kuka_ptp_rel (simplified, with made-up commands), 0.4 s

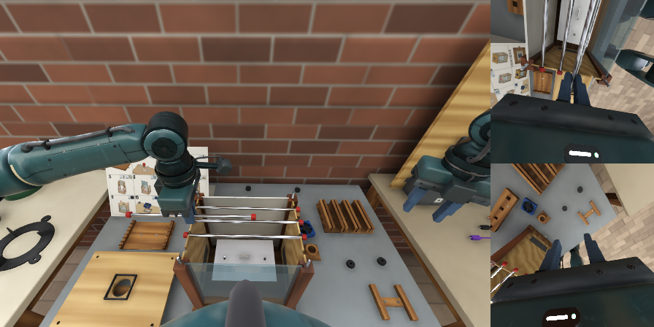R joints 122 81 -121 115 -86 88 -119, 375 -389 359, 0 0 -100, -48 -88 0, 44. L joints 80 39 -79 120 86 -98 -12, 373 123 340, 0 0 -100, -100 2 0, 7. Torso joints 494. Base. Head 0 40. Camera 114 0 711, 77 0 -64, 0 -100 0

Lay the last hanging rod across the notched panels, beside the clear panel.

R: PTP_REL {A1 0.01, A2 -0.04, A3 0.01, A4 0.05, A5 0.00, A6 0.01, A7 0.09}
L: PTP_REL {A1 -0.06, A2 -17.23, A3 -1.61, A4 -1.17, A5 -1.08, A6 -1.26, A7 15.93}
L: GRIP(0.0)
